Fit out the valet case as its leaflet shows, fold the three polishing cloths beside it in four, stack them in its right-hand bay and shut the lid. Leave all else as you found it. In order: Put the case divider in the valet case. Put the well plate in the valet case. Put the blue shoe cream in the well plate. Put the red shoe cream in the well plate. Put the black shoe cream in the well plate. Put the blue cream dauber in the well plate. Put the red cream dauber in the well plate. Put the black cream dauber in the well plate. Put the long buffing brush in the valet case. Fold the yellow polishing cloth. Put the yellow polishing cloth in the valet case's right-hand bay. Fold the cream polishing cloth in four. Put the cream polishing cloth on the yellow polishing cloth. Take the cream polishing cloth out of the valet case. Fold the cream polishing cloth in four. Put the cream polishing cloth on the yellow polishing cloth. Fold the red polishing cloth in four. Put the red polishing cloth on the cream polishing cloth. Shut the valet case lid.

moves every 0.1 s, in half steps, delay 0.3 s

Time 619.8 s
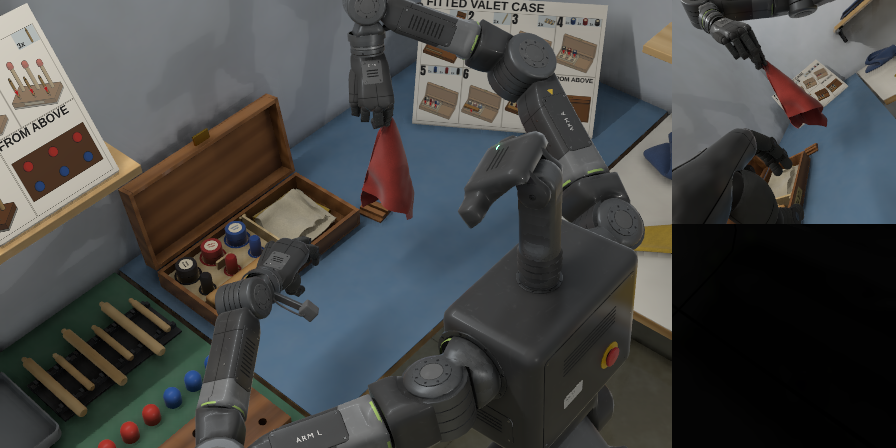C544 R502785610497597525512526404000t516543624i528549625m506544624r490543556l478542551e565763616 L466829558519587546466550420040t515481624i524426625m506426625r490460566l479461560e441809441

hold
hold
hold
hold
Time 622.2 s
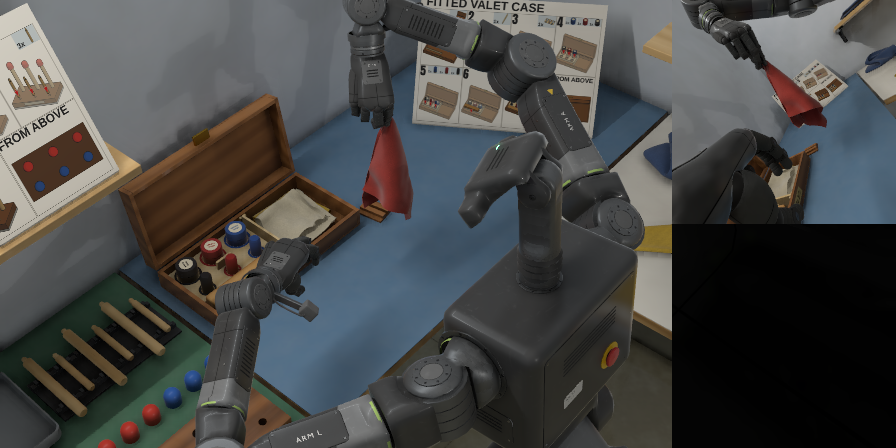C544 R502785610497597525512526404000t516543624i528549625m506544624r490543556l478542551e565763616 L466829558519587546466550420040t515481624i524426625m506426625r490460566l479461560e441809441

hold
hold
hold
hold
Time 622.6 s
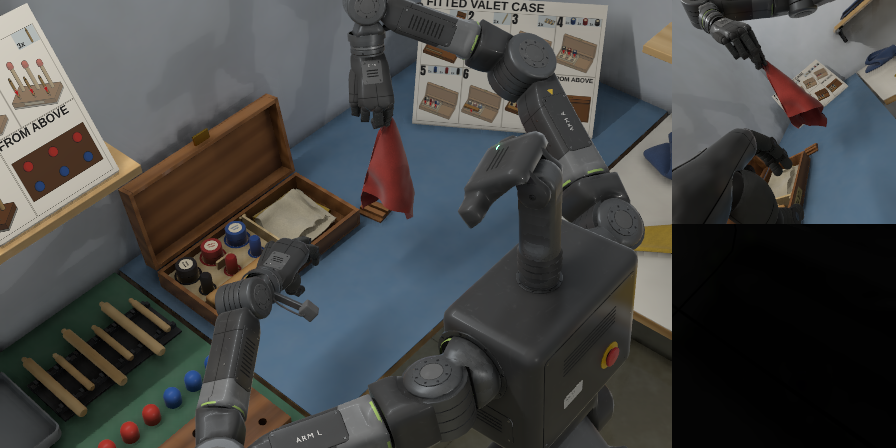C544 R502785610497597525512526404000t516543624i528549625m506544624r490543556l478542551e565763616 L466829558519587546466550420040t515481624i524426625m506426625r490460566l479461560e441809441

hold
hold
hold
hold
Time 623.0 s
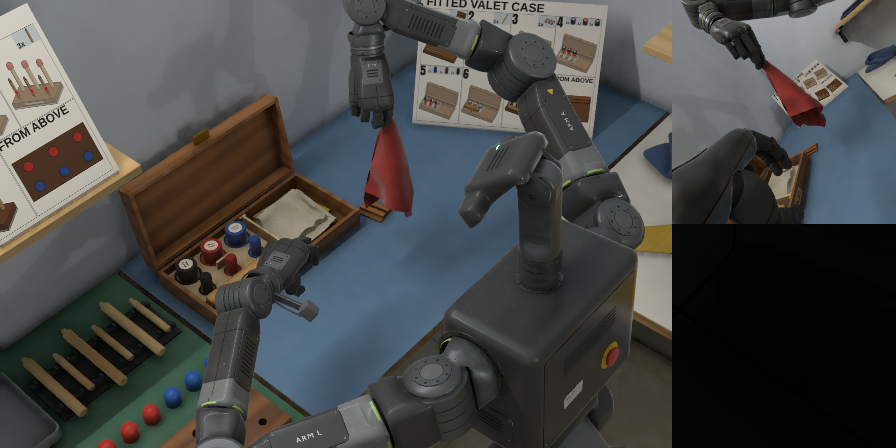C544 R502785610497597525512526404000t516543624i528549625m506544624r490543556l478542551e565763616 L466829558519587546466550420040t515481624i524426625m506426625r490460566l479461560e441809441

hold
hold
hold
hold
